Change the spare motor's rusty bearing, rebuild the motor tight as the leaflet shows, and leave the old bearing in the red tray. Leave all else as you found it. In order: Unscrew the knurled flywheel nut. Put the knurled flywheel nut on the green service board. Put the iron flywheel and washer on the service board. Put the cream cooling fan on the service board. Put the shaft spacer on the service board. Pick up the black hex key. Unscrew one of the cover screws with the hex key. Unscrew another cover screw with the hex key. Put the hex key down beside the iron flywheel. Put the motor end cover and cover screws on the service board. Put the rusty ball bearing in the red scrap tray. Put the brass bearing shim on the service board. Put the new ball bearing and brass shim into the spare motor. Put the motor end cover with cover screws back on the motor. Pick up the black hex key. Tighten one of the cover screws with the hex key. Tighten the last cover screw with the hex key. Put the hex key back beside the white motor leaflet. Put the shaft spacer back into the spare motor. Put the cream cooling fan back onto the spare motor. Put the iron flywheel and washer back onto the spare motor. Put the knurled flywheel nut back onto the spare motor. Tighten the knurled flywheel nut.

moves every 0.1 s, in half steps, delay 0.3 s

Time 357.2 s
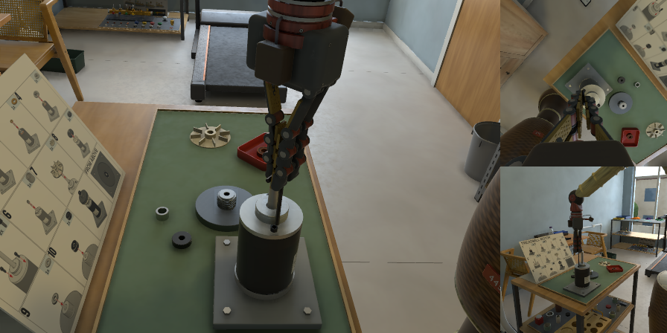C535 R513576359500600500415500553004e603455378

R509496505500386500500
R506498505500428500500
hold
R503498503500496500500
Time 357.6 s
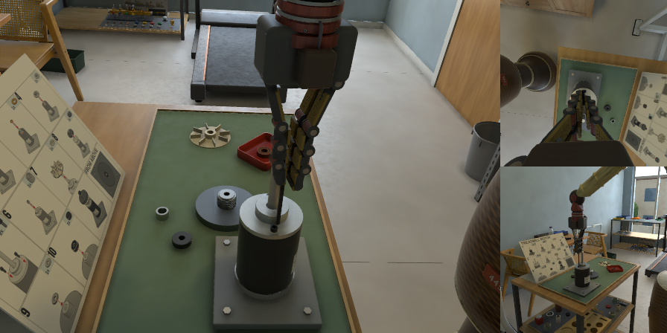C535 R515576359500600500402500478004e605454378

hold
hold
R500504500499516502500
R498510499499538502500
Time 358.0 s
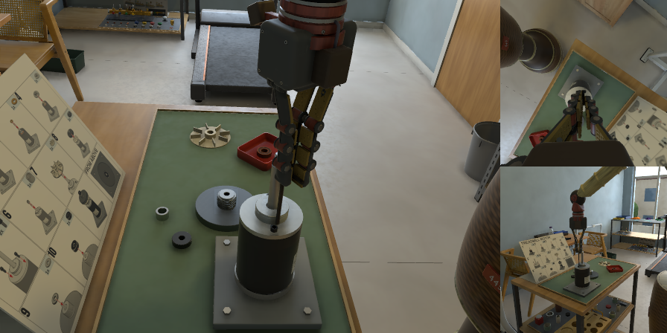C535 R516576359500600500421500439004e605454378

R497508500498574499500
R494500501498604499500
R492500501500618500500
R492500504500622500500
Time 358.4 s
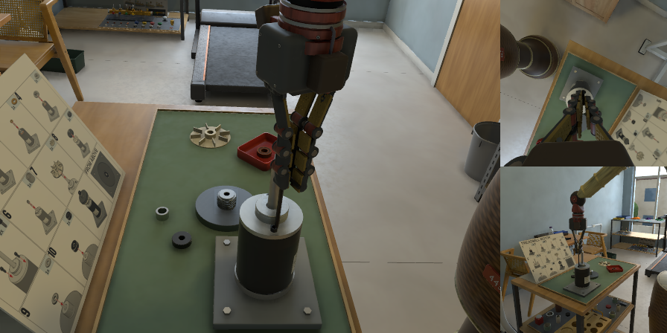C535 R515577359500600500410500455004e605455378

R493500505500622500500
R494500508500622500500
R495500509500624500500
R497500510500624500500
